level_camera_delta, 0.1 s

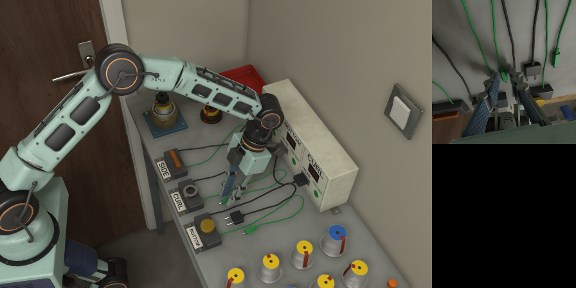R 35 1055 725, -30 94 -17, 48 -1 -88, 24. Camera 1083, 0 76 65, 100 0 0

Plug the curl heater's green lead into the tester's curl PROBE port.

R499502499500500500500
